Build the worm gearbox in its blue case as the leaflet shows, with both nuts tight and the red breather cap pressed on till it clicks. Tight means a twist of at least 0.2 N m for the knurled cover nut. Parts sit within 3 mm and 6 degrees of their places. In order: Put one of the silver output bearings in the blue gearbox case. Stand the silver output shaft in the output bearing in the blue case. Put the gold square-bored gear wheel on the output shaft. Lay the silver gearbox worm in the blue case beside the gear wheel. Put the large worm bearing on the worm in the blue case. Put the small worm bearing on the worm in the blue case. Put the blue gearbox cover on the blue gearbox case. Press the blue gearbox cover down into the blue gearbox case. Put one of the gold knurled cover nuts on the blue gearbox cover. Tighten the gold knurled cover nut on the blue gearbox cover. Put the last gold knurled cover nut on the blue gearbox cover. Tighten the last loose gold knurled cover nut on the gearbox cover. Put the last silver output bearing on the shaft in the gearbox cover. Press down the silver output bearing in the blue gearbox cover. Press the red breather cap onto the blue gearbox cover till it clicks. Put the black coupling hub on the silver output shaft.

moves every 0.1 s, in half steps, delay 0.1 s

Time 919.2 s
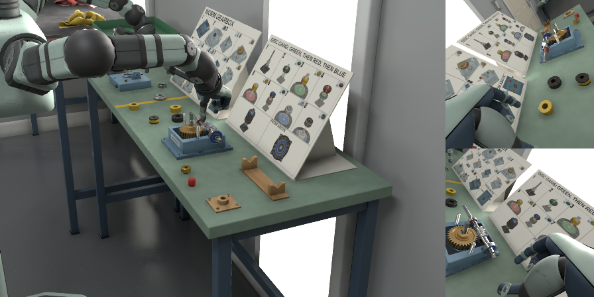C525 R492635592484596522564494577021t513516605i513562605m505537562r491534555e437575514 L445647723498598479415509551048t513502605i512420606m505463562r492466555e361576735

R488488468474484478500e489492494 L449506589513536495500
R488490468477484479500e491498495 L448508587514536497500
R490490474481486484500e496506495 L450506586514536497500
R492492480485490489500e500510496 L450506586513536495500
R496496489 L452508585513536495500
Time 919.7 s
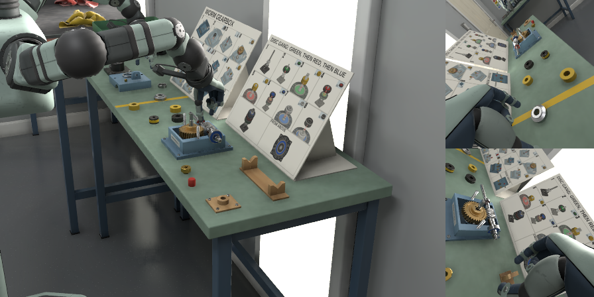C525 R490633585499600501553499585021t513516605i513562605m505537562r491534555e434576511 L431649748498600491437505577048t513502605i512420606m505463562r492466555e365575734

L453508583513534495500
L460506567511528496500
R497498499499500498500 L470502548507520497500
L482500524504510500500
R497500497500500500500 L491500506503504501500
